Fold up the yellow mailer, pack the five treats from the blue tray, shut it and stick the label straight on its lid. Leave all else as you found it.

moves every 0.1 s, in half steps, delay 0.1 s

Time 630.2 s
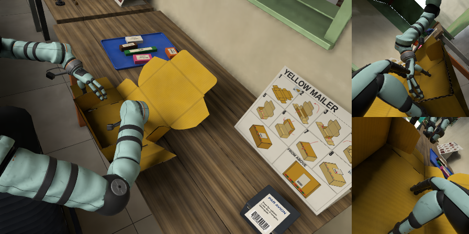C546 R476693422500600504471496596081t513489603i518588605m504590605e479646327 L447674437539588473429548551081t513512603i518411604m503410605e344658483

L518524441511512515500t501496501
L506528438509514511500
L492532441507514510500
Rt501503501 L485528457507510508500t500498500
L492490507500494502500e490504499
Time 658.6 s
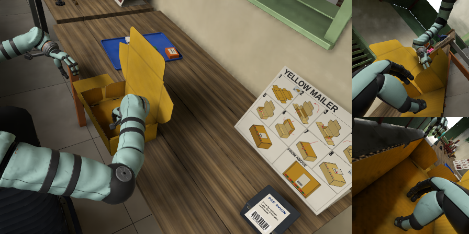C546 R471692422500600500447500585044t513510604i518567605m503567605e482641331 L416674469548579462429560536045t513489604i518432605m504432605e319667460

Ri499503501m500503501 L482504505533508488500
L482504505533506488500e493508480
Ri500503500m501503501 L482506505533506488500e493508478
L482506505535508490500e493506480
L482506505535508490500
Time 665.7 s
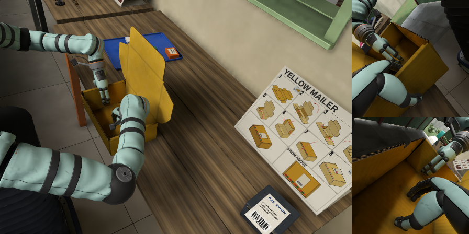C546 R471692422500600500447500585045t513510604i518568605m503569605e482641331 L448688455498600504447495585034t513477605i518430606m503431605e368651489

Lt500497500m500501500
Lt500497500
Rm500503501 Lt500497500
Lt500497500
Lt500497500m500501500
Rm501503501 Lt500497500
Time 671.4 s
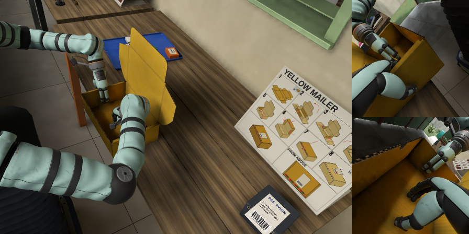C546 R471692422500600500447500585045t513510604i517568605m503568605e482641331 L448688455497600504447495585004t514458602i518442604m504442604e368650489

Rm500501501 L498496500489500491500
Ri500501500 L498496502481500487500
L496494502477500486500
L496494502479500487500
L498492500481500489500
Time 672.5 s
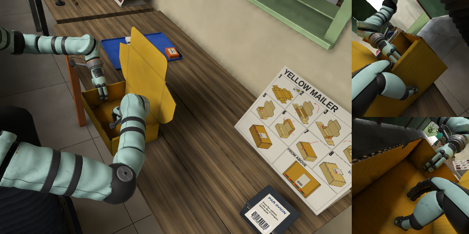C546 R471692422500600500447500585046t513511604i517568605m504570605e482641331 L448688455510598484447519583004t513461603i517445604m503444604e361655487

hold
Rm500497500 L503496492502502500500t504473483i500513495m501505497
Ri501499500 L505502488514502507500t503478488i500509497m501503498
L503506490517500509500t502482491i500507498m500502498
L500508496517500511500t501487494i499507499m500503499
Rm499501500 L498514496517500511500t501489495i499506498m500503499
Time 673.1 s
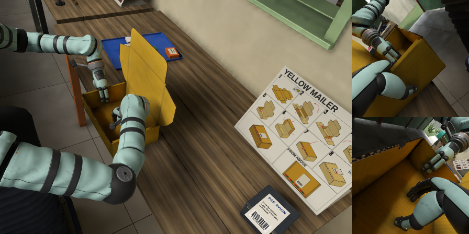C546 R471692422500600500447500585044t513510604i518568605m504566605e482641331 L448689454502600497447503585004t513459602i518442604m504442604e366652488

Ri499500500 L498520498515500509500t501491497i499506499
Rm500502500 L498524500510500507500t501492497i500505499m500502500
L496526502i500504499
L496526504
L496522504t501491496i500503500m500501500
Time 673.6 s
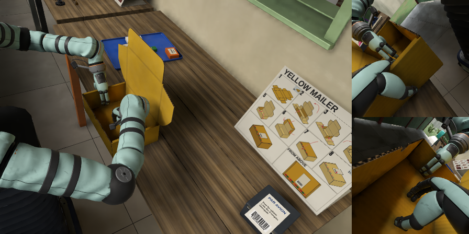C546 R471692421500600500447500585045t513510604i517568605m503568605e482641331 L448690454498600504447495585005t513460603i517443604m504442604e369651489

Li500502500
Lt501492496
hold
Ri501500500
hold
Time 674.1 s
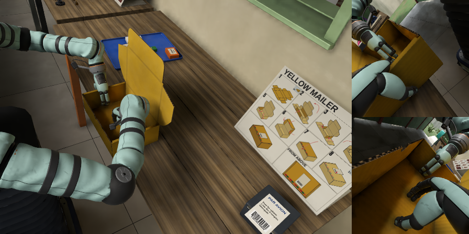C546 R471692421500600500448500585045t513511604i517568605m504568605e482641331 L448691454497600505447494584006t513461603i517443604m504442604e369651488

hold
R502490502 L496510502496500498500t501492497
R504480504 L496498500490498495500
R518480507505500492500 L496494498490498495500
R536486508511498481500 Lt501491497
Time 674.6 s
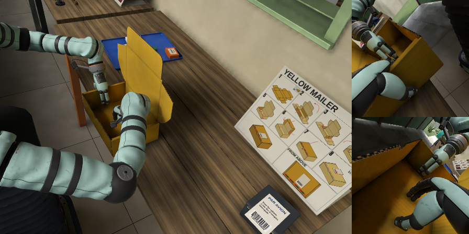C546 R472690422501600500447501585045t513510604i518568605m504568605e482640331 L448690454499600501446499584006t513461603i517443604m504442604e368651488

R546492509516498475500
R550496509518500475500 Lm500502500
R549496511518500475500 L498496498t501491496i500504499
R549496511516498473500 L500496500
R549498513511500481500 L514496505m500503499
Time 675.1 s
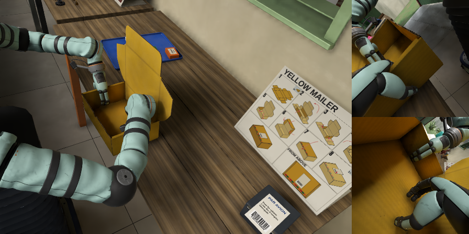C546 R488688427526595516446500584045t513510604i518568605m504568605e482641329 L448690454500600500446500584006t513460603i517442604m504442605e367651488

R547498513505504492500 L529496510500504500500
R543498511500506498500 L539496513500506498500
R540498509500506498500 L543498515500506498500
R536496508500506498500 L543496515498506498500
R534496506500506500500 L541496513500506498500
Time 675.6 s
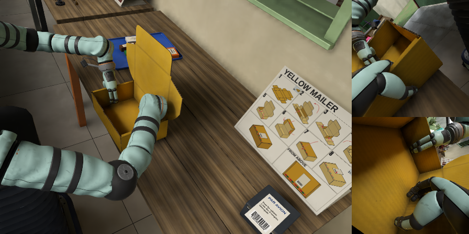C546 R499689430530594517450501586045t513510604i518568605m504568605e482640333 L458690457500600500450500586006t513461603i517442604m504442605e375650487

R522498503 L528496508
R508498501 Lt501490496
hold
hold
R498496498
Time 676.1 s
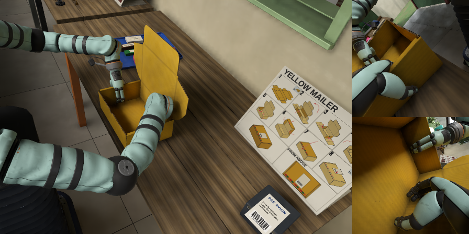C546 R503689431530594516451500587045t513510604i518568605m504568605e482639336 L463690459500600501451499587006t513460603i517442604m504442605e381649486

hold
hold
R500496496
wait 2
L498496498498500500500
B504504500
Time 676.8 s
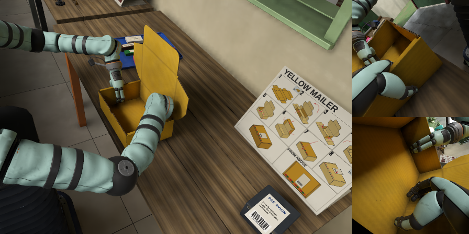C546 R504688431530594516451500587045t513510604i518568605m504568605e482639335 L463690459500600500451500587006t513460603i517442604m504442605e381649486

B513512500
R500500504500502500500 L500500504 B524522500
B533530500
R499502510 B539534500
B540536499
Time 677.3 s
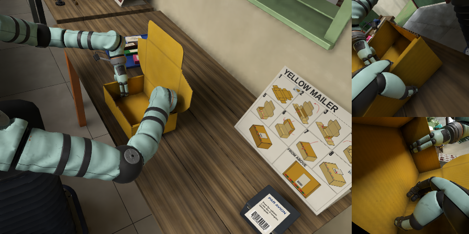C546 R508688442530594516452500588045t513510604i518568605m504569605e486640348 L467690471500600500451499587006t513460603i517442604m504442605e386649498

B537533499
L494494494 B531527500
B521519500
B509509500
hold
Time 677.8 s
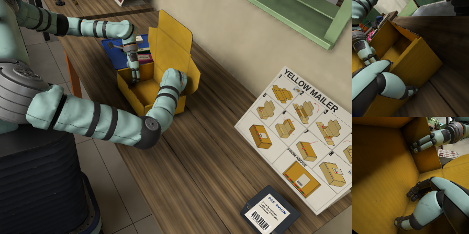C546 R516689467530594515452501588045t513510604i518568605m504569605e494639370 L476690496500600500451500587006t513461603i517442604m504442605e394649522

hold
hold
hold
hold
hold
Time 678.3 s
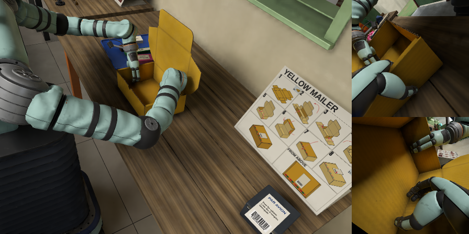C546 R516688466530594516452500588045t513510604i518568605m504569605e494639371 L475690495500600500451500587006t513461603i517442604m504442605e394649521

hold
hold
hold
R479462487499506514500t500503500i499498500m500498500 L500496498506500502500t501492497i500503500m500502499
R458428473500510530500t500505500i499495500m500495500 L500496498512500505500t500497499i500501500m500501500
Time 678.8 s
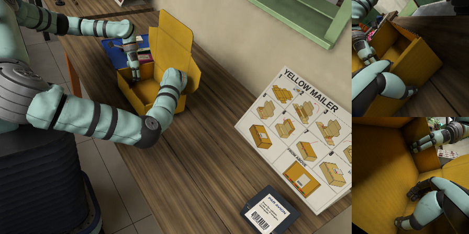C546 R516688466530594516452500588045t513510604i518568605m504569605e494639371 L475690495500600500451500587006t513461603i517442604m504442605e394649521

R452416467500510536500t500505500 L498494498508500505500t500501500i500499500m500499500
R454420465500512536500t500505500i500495500m500495500 Lt500501500
R458430463504516532500t500504500i500495500m500495500 L498492498t500501500i500498500m500498500
R469442460510520527500t500504500m500495500 L498486498t500502500i500497500m500497500
R483462459517526517500t500504500i500497500 L498462498t500506500i500494500m500495500
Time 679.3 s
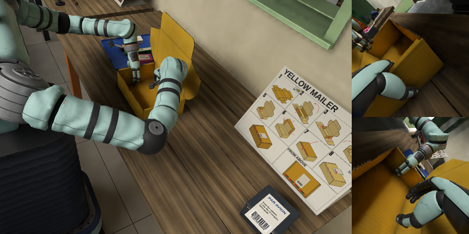C546 R504669458504599515465487593033t513516604i517561605m504562605e498632359 L475690495496600505451494587010t512463604i517441605m504441605e395647522

R497482458519528509500i500498500m500499500 L498438498t500519500i500488500m500489500
R503496458522528503500t500501500i500499500m500499500 L498428498t500524501i500486501m500487501
R507500460522530499500t500502500i500498500m500499500 L498428496i500491500m500492500
R507500460522530499500t500501500i501500500 L501430486i500497500m500498500
R507502460522528499500 L502432470i500502500m500502500
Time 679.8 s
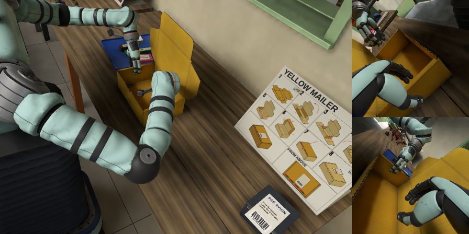C546 R503664447502595533492468594026t513520604i517558605m504559605e494635339 L475674494497600505451494587044t512484605i517426605m503428606e397640526

R506502462522528499500i500501500 L501438450t500502500i500503500m500504500
R506502462522530499500m500501500 L502446442i500504500m500504500
R506502462522530499500 L500466462i500504500
R504502464522530499500
R504504464522530499500
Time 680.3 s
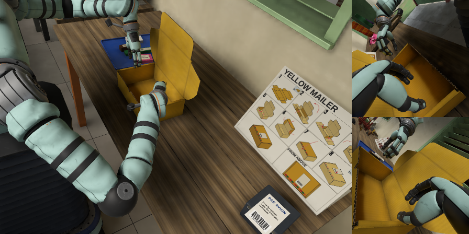C546 R506665436515585551519447582026t513520604i518558605m504559605e478649323 L476660483497600506451493587045t512488605i517431605m504432605e402632527

R506504464522530499500
R506502464522530499500
R506500464522530499500
R508496464520528507500
R508490466519526515500
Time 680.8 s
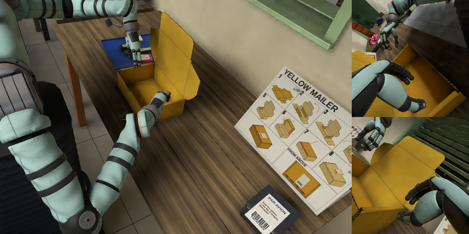C546 R509665427529574561538433564026t513520604i518558605m504559605e459664320 L476660483497600505451494587044t512488605i517432605m504432605e402632527

R508480472519520523500
R507474478516512529500
R507472482514506531500
R505472484514504533500
R505470482514506533500
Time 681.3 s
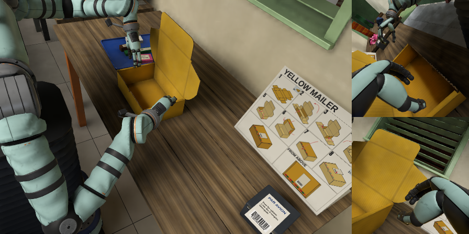C546 R511660420520570569565438544026t513520604i518558605m504559605e452667319 L476660483497600505451494587044t512488605i517432605m504432605e402632527

R507470482512506533500
R507470484512504533500
R505470484514504533500
R505470482514504533500
R505470482514504533500
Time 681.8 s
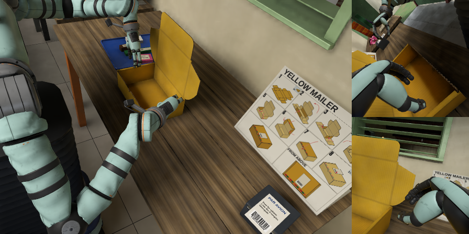C546 R513652415501564577584458534026t513520604i518558605m504559605e456663316 L476660483497600505451494587044t512488605i517432605m504432605e402632527

R505472482514504533500e514486493
R505472484512504533500e514486493
R505472484512506533500
R505472482514506533500
R505472482514504535500
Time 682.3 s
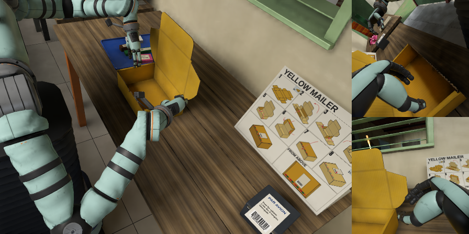C546 R514644411485552584595484527026t513520604i518558605m504559605e460658313 L476660483497600505451494587044t512488605i517432605m504432605e402632527

R505472484512504531500
R503482492507502518500
hold
hold
hold
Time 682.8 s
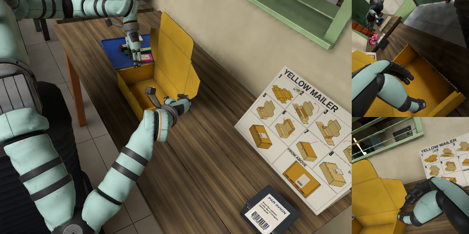C546 R515640409478542588597500524026t513520604i518558605m504559605e462654311 L476660483497600505451494587044t512488605i517432605m504432605e402632527

hold
R496498500
R494498502 L496496500
hold
R498496500
L498498502
hold
B500500496
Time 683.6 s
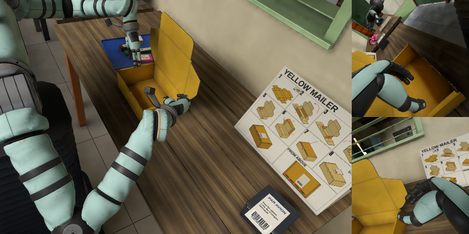C546 R515640409478542588597500524026t513520604i518558605m504559605e462655311 L476660483497600505451494587044t512488605i517432605m504432605e402632527

B501500485
B502499469
B503498454
B504498443
B505498436
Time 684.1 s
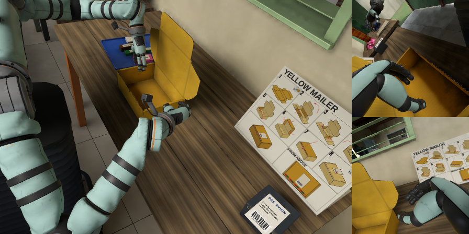C546 R516640397486543589599500515026t513520604i518558605m504559605e454655304 L483660475497600505459494591044t512488605i517432605m504432605e414632525

B505498433
B504498436
B503498442
B503498452
B503499466
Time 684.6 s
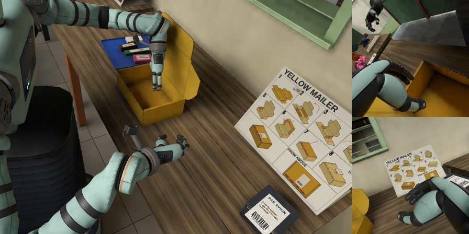C546 R513640362510542590599500489026t513520604i518558605m504559605e427655288 L501660446499600506484494599044t512488605i517432605m504432605e449632511

B501500483
hold
hold
hold
hold
